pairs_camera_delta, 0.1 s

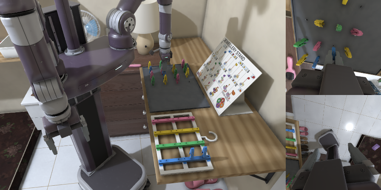R -234 155 661, 4 78 63, -88 32 -34, 94. L 138 -174 1325, 4 77 64, 13 63 -76, 11. Base. Camera 802, -3 -77 -63

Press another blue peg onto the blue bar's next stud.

R: position x=+0 y=+0 z=+0 rotation rx=+0.1 ry=+0.0 rz=+0.0 | L: position x=+0 y=-23 z=-38 rotation rx=+0.0 ry=+1.1 rz=+1.0 grip=-11 | base forward=+0 left=+0 turn_left=+0.0
